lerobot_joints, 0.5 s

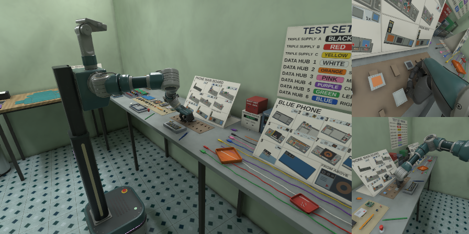R joints 96 39 -126 103 -129 79 -48, 560 -213 -2, 6 -1 -100, 60 -80 4, 0, tips 18 36 105, 19 56 107, 6 43 70, -10 40 61, -21 40 56. Torso joints 695. Base. Camera -191 -1189 565, 51 76 -39, 82 -58 -5
{"j1.pos": 95.8, "j2.pos": 38.8, "j3.pos": -126.0, "j4.pos": 102.9, "j5.pos": -129.3, "j6.pos": 78.9, "j7.pos": -48.3, "grip.pos": 0, "thumb_x.pos": 17.8, "thumb_y.pos": 36.1, "thumb_z.pos": 105.3, "index_x.pos": 19.3, "index_y.pos": 56.2, "index_z.pos": 107.2, "middle_x.pos": 6.4, "middle_y.pos": 43.4, "middle_z.pos": 69.6, "ring_x.pos": -9.9, "ring_y.pos": 40.1, "ring_z.pos": 61.4, "little_x.pos": -20.9, "little_y.pos": 39.6, "little_z.pos": 55.8, "t1.pos": 694.8, "forward.pos": 0.0, "left.pos": 0.0, "turn_left.pos": 0.0}

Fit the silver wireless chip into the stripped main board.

{"j1.pos": 96.7, "j2.pos": 39.2, "j3.pos": -125.7, "j4.pos": 103.8, "j5.pos": -128.5, "j6.pos": 79.6, "j7.pos": -48.8, "grip.pos": 0, "thumb_x.pos": 18.2, "thumb_y.pos": 37.5, "thumb_z.pos": 105.1, "index_x.pos": 19.2, "index_y.pos": 54.6, "index_z.pos": 107.4, "middle_x.pos": 6.4, "middle_y.pos": 44.5, "middle_z.pos": 66.7, "ring_x.pos": -9.9, "ring_y.pos": 41.1, "ring_z.pos": 59.8, "little_x.pos": -20.9, "little_y.pos": 40.3, "little_z.pos": 54.2, "t1.pos": 694.7, "forward.pos": 0.0, "left.pos": -0.1, "turn_left.pos": 0.0}
